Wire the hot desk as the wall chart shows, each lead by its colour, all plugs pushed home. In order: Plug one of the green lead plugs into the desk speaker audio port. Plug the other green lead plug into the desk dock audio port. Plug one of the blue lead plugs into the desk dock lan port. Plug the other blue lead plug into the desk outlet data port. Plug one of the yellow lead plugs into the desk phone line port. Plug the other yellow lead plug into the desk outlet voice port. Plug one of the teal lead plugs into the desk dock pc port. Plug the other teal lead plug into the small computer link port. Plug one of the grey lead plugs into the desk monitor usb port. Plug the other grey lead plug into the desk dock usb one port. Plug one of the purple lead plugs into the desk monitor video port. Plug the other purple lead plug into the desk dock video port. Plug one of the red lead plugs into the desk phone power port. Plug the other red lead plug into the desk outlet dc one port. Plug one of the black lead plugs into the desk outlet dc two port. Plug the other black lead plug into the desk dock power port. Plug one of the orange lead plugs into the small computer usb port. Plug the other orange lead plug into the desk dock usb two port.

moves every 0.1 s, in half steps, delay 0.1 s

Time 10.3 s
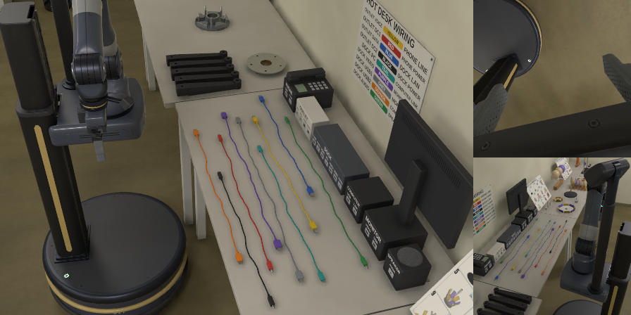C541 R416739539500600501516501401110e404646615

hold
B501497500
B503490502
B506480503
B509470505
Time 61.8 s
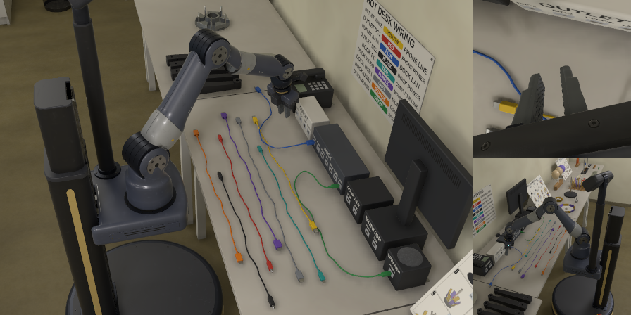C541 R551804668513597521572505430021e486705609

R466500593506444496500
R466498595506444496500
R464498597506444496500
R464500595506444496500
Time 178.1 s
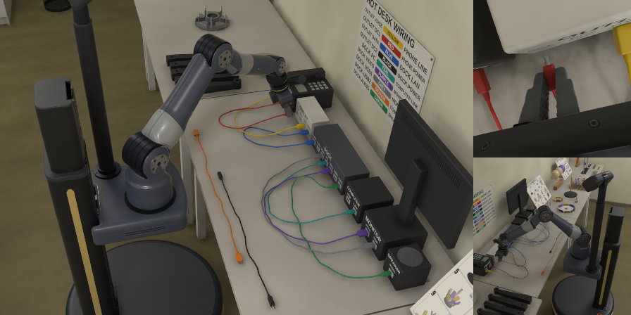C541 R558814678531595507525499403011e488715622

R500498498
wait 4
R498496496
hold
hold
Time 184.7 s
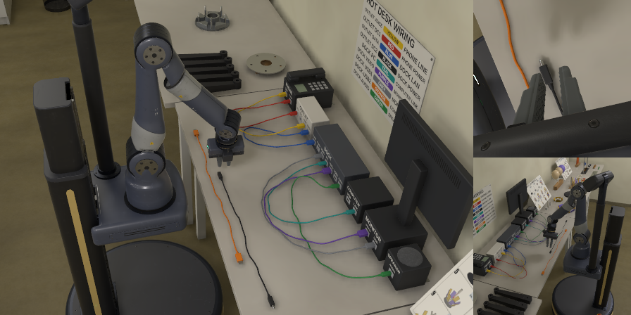C541 R496807598494595531597499522019e451682573

R490516484498484502500
hold
R500502498
hold
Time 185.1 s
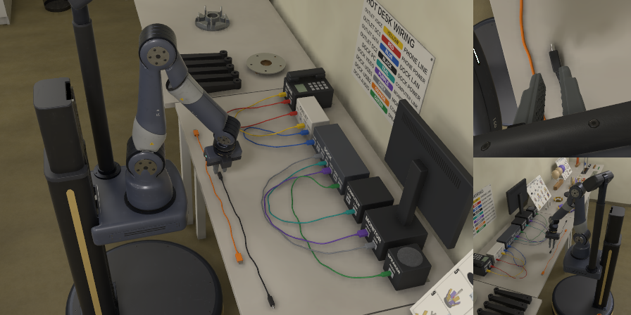C541 R493810595490595530595500532019e454683572

hold
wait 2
R504500500
R504502500
hold
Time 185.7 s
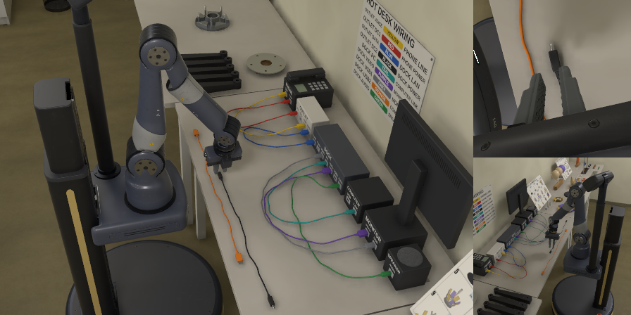C541 R494810595490595529595500532019e455683572

hold
R500500500
R502510506500502500500
R502524510500506498500
R500534512500506498500
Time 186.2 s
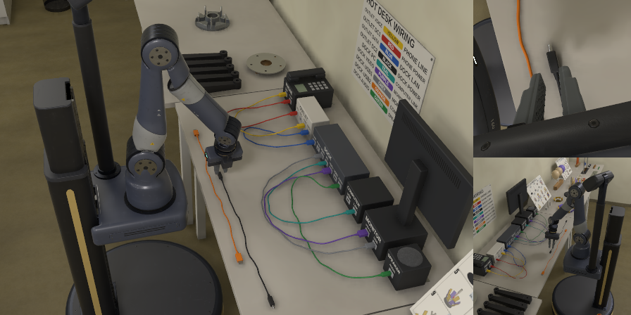C541 R494811595490595530595500532019e456683573

R498534514500506500500
R498528510
R498518506
hold
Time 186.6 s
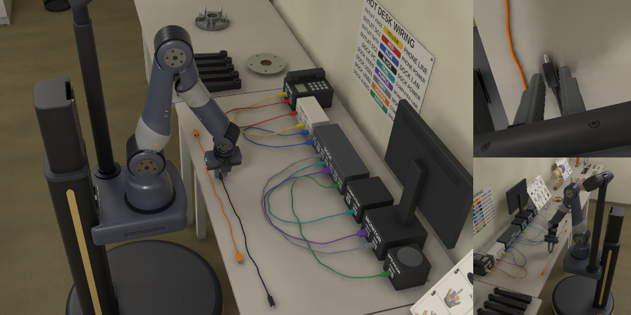C541 R494818598491595530596500528019e465685575

R500502500
hold
hold
R500498500500500500481
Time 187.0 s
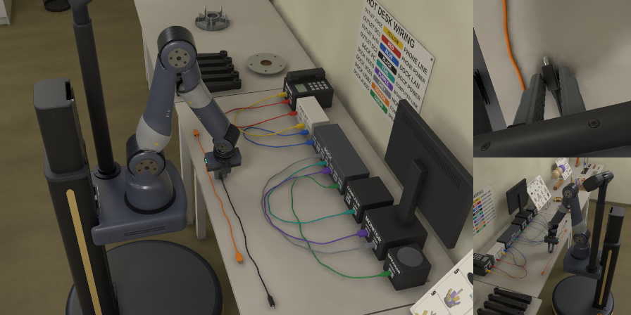C541 R494819598492595530596500528019e466686575

hold
hold
R500500498
R500498498
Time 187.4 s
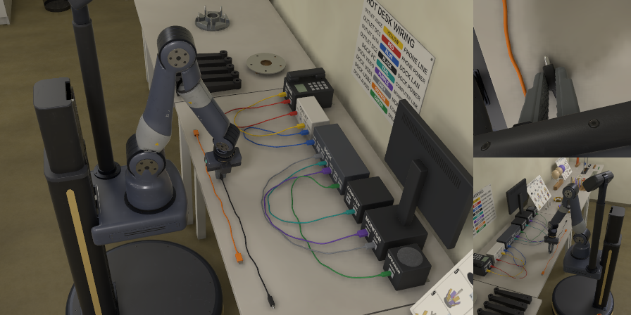C541 R494819598491595530596500528011e466686575

R500488500500502500500
R500476500500504500500
R502458504500508500500
R510446512500514500500
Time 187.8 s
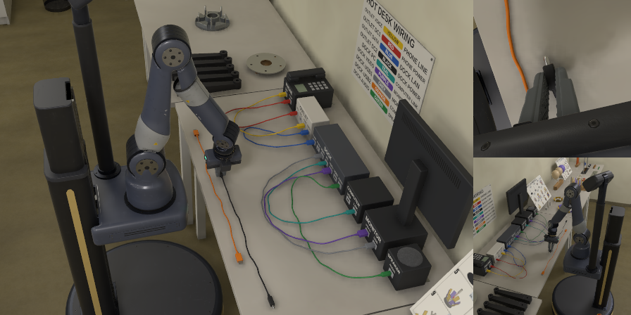C541 R494816598492595530597500526011e463685575

R529450531500526500500
R549460555502538500500
R569472577502548500500
R584484593502554500500
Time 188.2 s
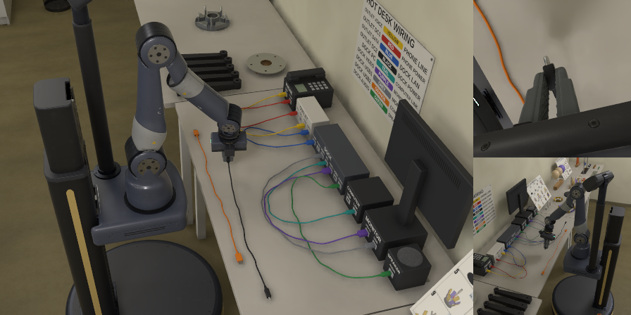C541 R502806607499595530600500503011e453683574

R590492600502560500500
R592494602504562500500
R592496602504562498500
R594500602502562498500
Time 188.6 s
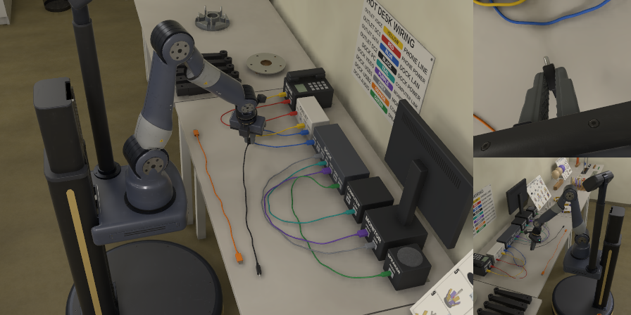C541 R522804629512595528592500460011e463685583

R594500604502562498500
R592502600502560500500
R590504598502560500500
R588508594502560498500
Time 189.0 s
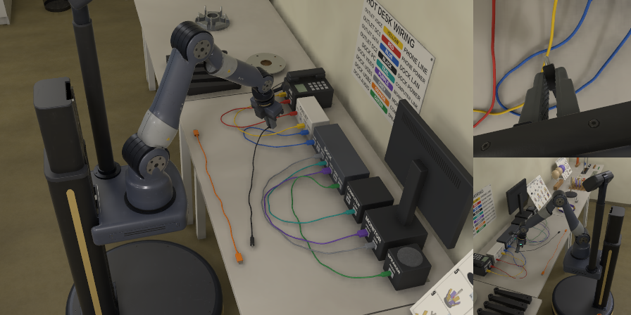C541 R542805651524595520565500424011e475693598

R577514581502552498500
R563520561502542498500
R545528537502532498500
R526534518502520498500
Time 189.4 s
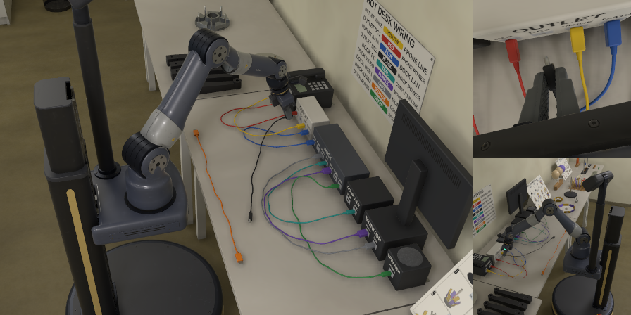C541 R557808668530595510533499406011e485706612

R514528504502512500500
R506516498500506500500
R502506496
hold
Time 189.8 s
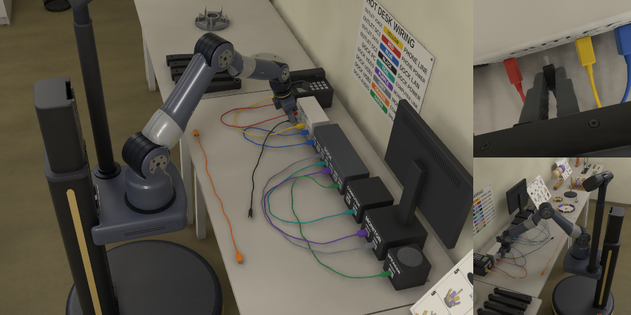C541 R560814669531595508526500403011e489712616

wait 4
R498496496
hold
hold
hold
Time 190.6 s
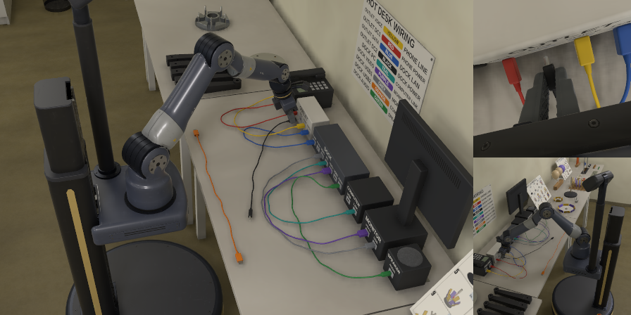C541 R560814669531595508526499403011e489712616

R500498498
R502498500502502500500
R504498500
R506498500500502500500
R506498500500502500500
R508498500
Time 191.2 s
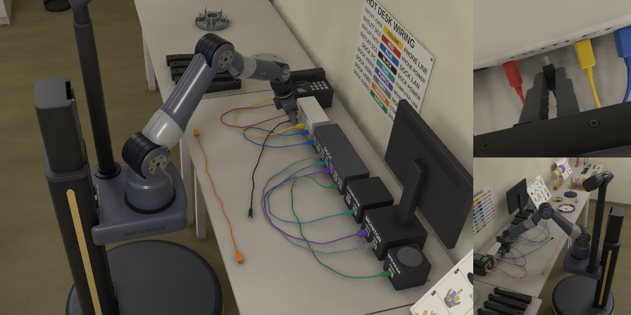C541 R561814669531595508524500403011e490712617

R510498500
R510498502
R512498502
R514498502
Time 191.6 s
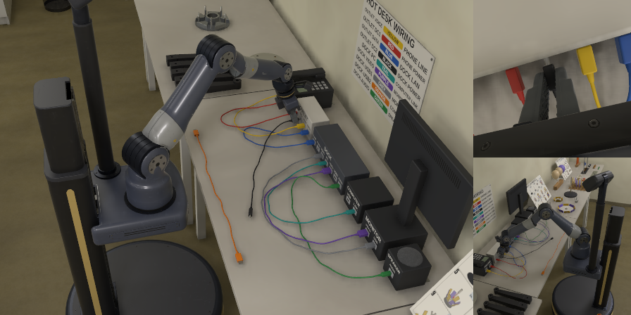C541 R563814669531595508524500403011e491713617

R516498502
R518498504
R522498504
R520498504
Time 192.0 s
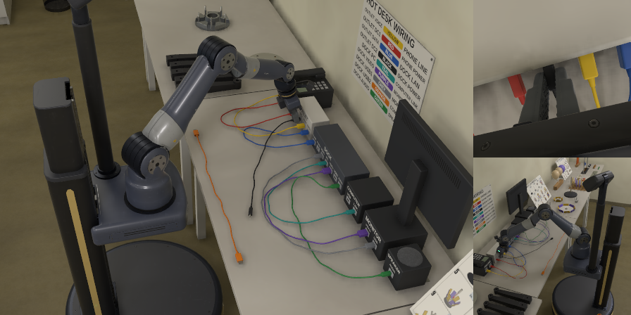C541 R564814670530595507524500403011e492715617

R524498506
R502500498502500498500
R502500498502500496500
hold
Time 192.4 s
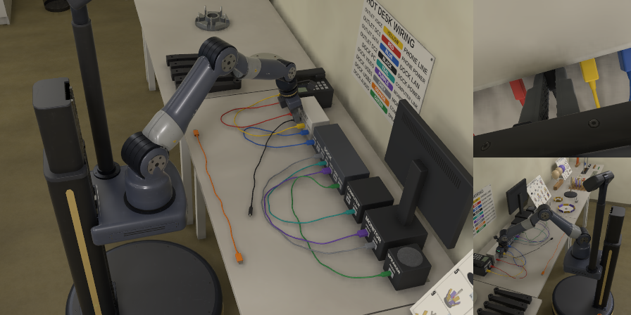C541 R565814670529595507524500403011e492715617

hold
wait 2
R500498498502502496500
R498498496
hold
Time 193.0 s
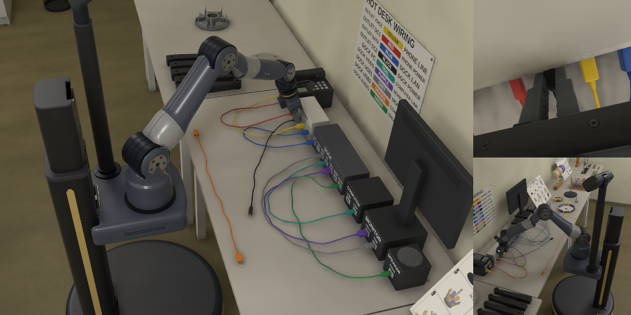C541 R565814670530595508524500403011e492714617

hold
R498498496498500500510
R498498496498500498507
hold
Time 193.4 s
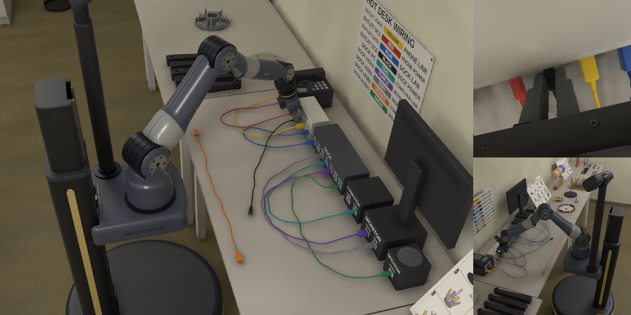C541 R565814670531595508524500403012e492714617

hold
R498496498
R492488496502504500500
R482478490502510500500
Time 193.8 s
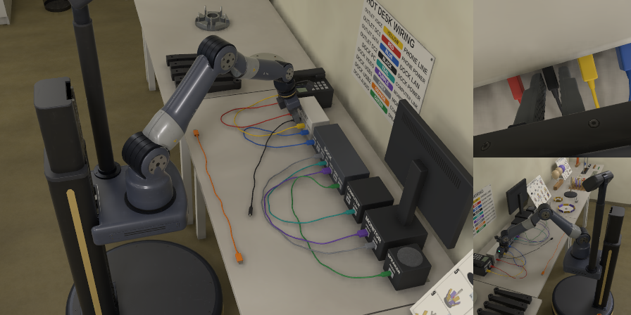C541 R564814670532594507524500403018e491714617

R469468471500520500500
R459462445500532502500
R454468413500546502500
R454478391500554500500
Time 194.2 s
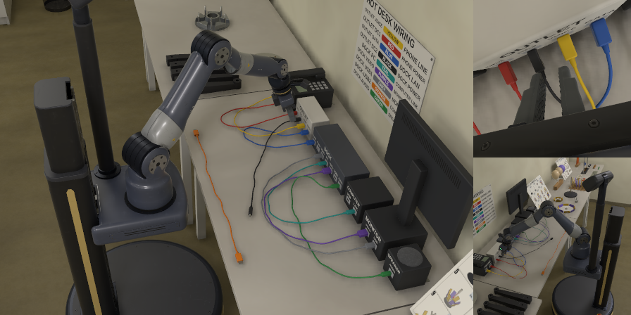C541 R558808664532595503509500400018e486707613

R454486379500558500500
R454492377500558502500
R452494373500560502500
R452496373500560500500
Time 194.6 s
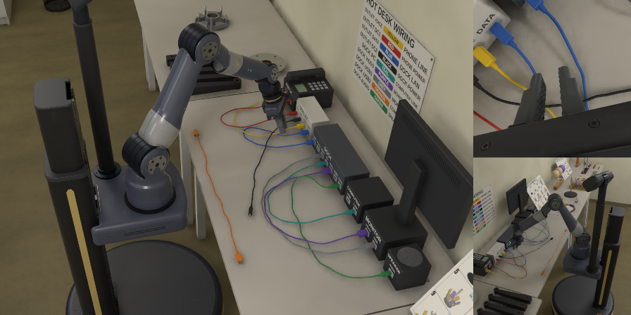C541 R548804639531595490468501405018e478697603

R452498373500560500500
R454500375498558502500
R454500375498558502500
R454500375500560500500
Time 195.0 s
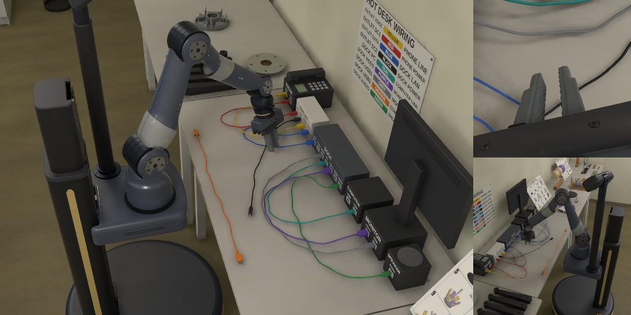C541 R538804612523595478430501428018e472690592

R454500373500560500500
R452502373500560502500
R454506377500558502500
R456508379500558500500
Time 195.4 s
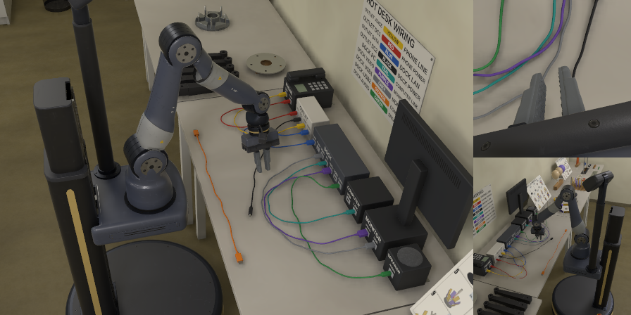C541 R528804585512595471406501466018e467687582

R460514395500556500500
R469520419500548500500
R483522452498534502500
R494518476498522502500
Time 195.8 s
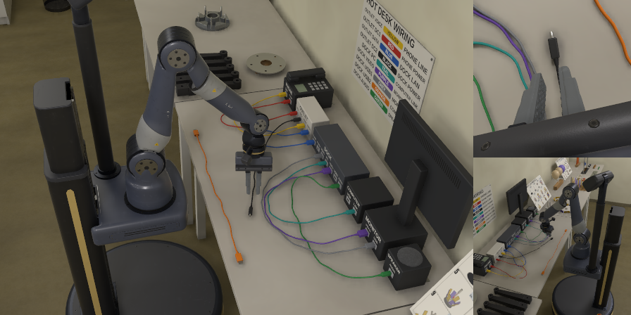C541 R519807563499595469400501505018e467686574

R498510492498510500500
R500502498500504498500
hold
R500500500500500500500
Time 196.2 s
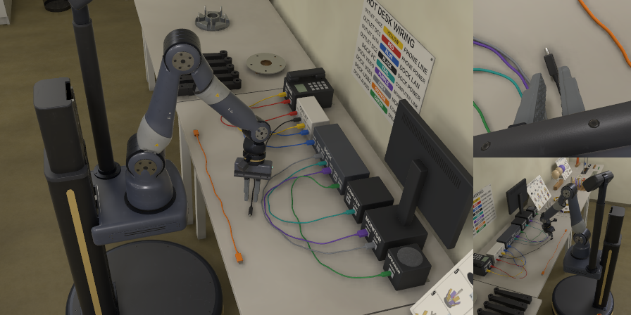C541 R518810560496595469401501516018e470687574

R500502500
R500512496500496502500
R500524492500494502500
R500534490500494502500
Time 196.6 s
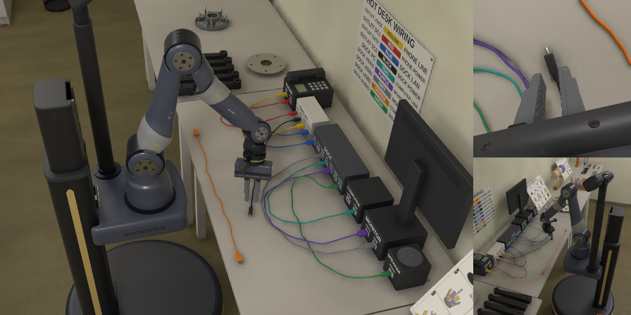C541 R518811560496595469401500515018e471687574

R500538490502496500500
R498530490502498500500
R498518492
R500508496
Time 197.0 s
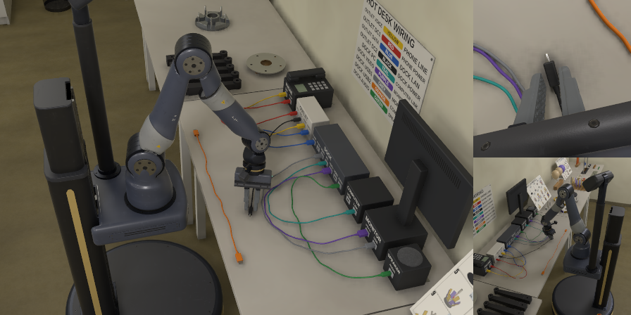C541 R518818558496595470401499512018e477690573

hold
hold
hold
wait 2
R498500502
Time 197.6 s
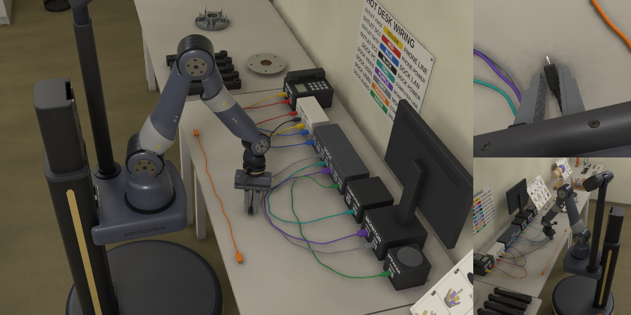C541 R518819558496595470401499512018e478690573

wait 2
R500500500
hold
R500500500500500500482
hold
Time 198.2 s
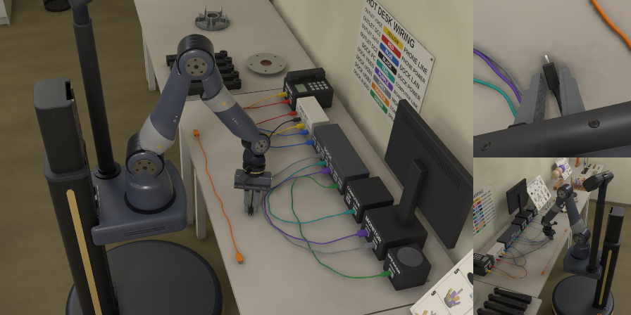C541 R518819558496595470401499512018e478690573

hold
hold
R500498500
R500490500500498500500
R500478500500496500500
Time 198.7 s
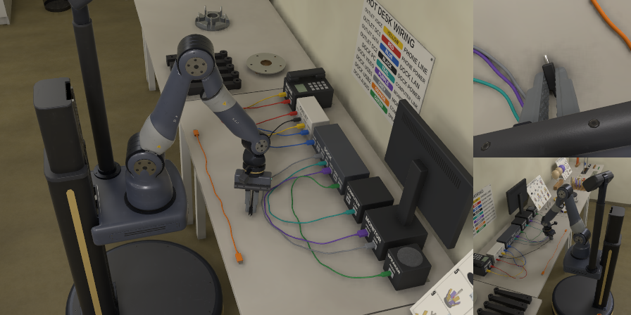C541 R518819558496595470401499512011e478690573

R500460500500492500500
R502446504500486500500
R514450520500476500500
R527460538498466500500
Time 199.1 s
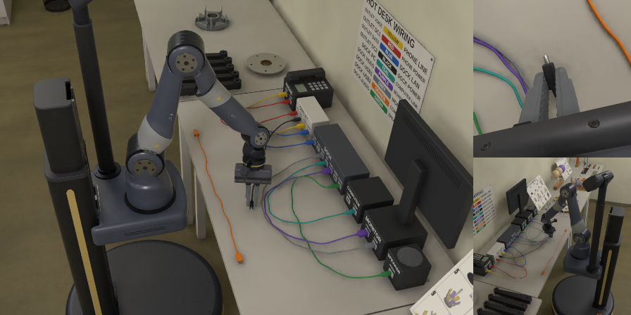C541 R519811559498595469400499505011e470687573

R541474555498454500500
R551484569500446500500
R555490575500444500500
R555492575500444500500
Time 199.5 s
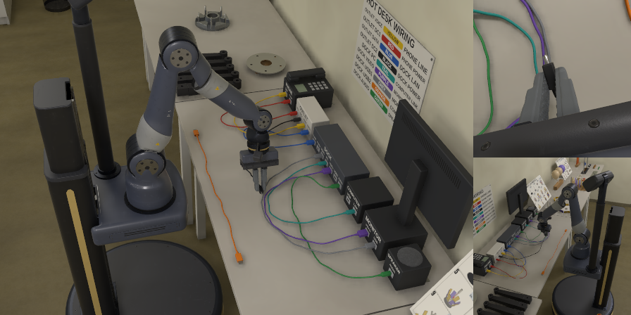C541 R527805570508595469404499473011e468686577

R555496575502444500500
R555500575502444500500
R555500573500444498500
R557500575500442498500
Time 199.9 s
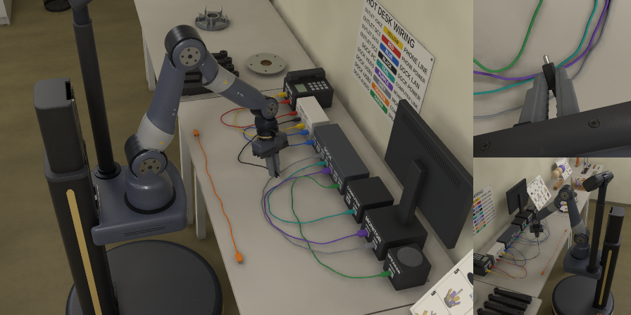C541 R539804586519595475423499436011e472688582

R555498575502444498500
R555498575502442500500
R555500573500442500500
R555504573500444498500
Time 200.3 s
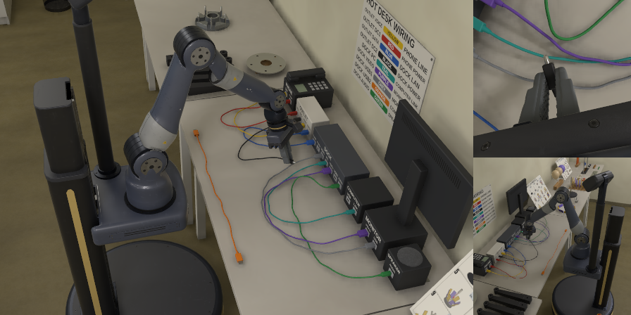C541 R552804603528595486458499409011e478692587

R555506575502444498500
R553508571502446500500
R547512559500450500500
R537518545500458498500
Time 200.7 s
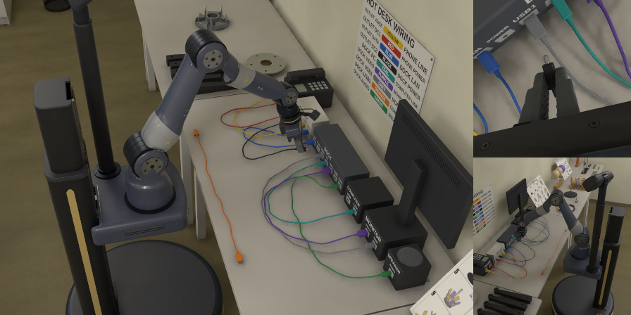C541 R564806619531595499498499400011e486697592

R524526526502470498500
R514532510502480500500
R508526502500488500500
R504516500500494500500
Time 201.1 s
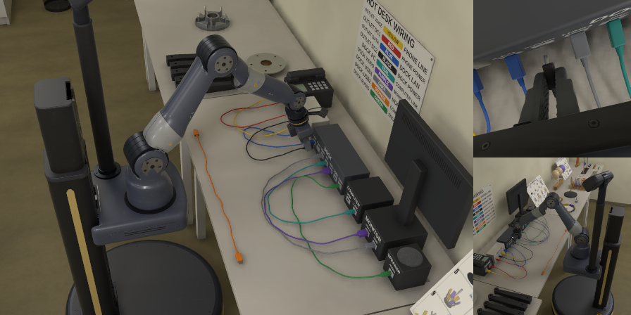C541 R570812626531595507523500403011e492702595

R500506498
hold
hold
hold
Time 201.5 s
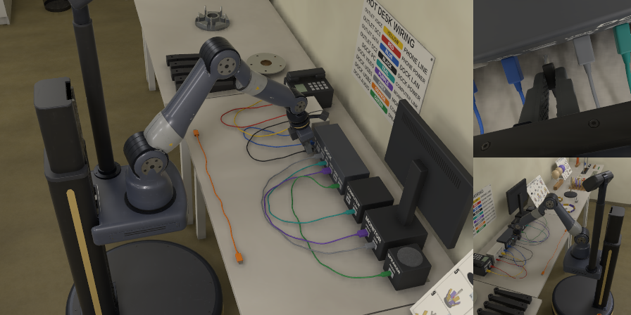C541 R571814626531595508525500403011e494704595

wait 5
R500496500
R504496500
R504496500
R506498500
R508498500
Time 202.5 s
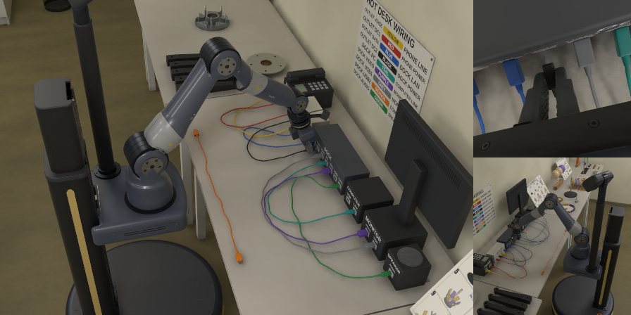C541 R572814626531595508525500403011e494704595

R510498502
R508498502
R510498502
R514498504
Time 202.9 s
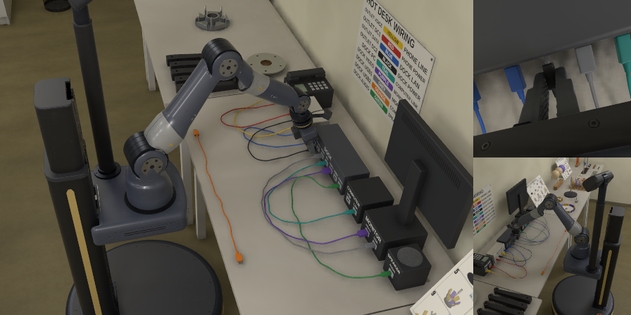C541 R573814626530595507525500403011e495705596

R516498504
R518498504
R520498506
R520498506
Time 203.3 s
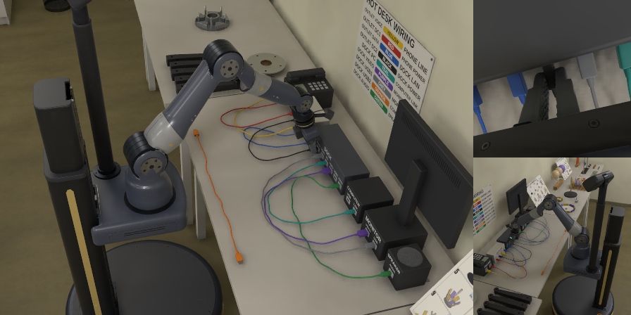C541 R575814627529595507525500403011e496706596

R522498506
R500500500500500500500
R502500500502500496500
hold
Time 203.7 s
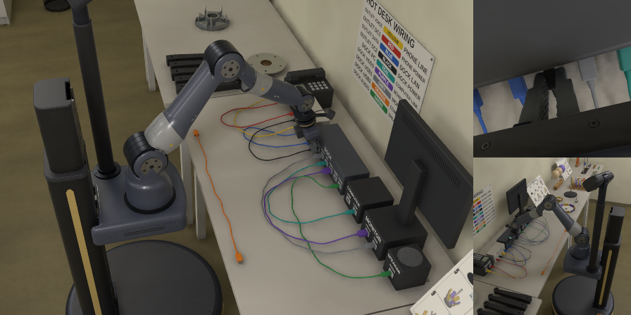C541 R575814627529596507525500403011e497707596

hold
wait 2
R500498500502500496500
R498498500
hold
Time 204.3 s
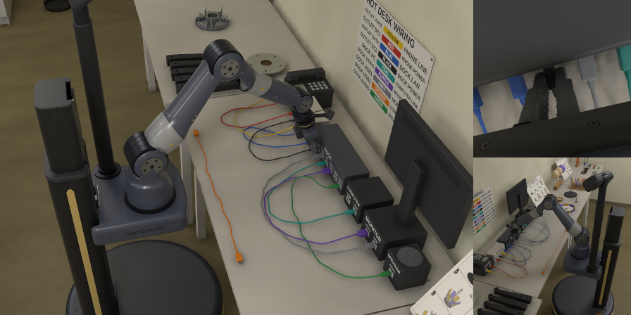C541 R575814627530595508525500403011e496706596

hold
R498498498500498498510
R498498498500498498508
R498496500500500500500
R498498500
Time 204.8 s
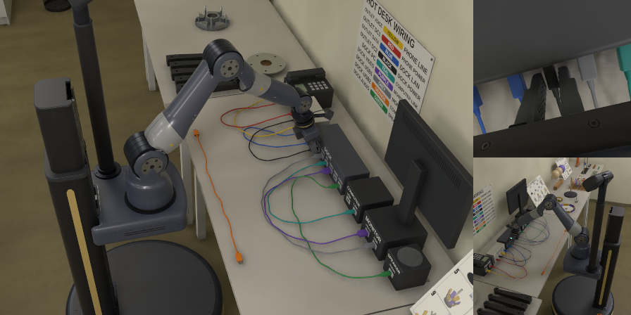C541 R575814627531595508526500403020e496706596

R494492496500502500500
R488482494500504500500
R476470480500512500500
R459464455500522500500
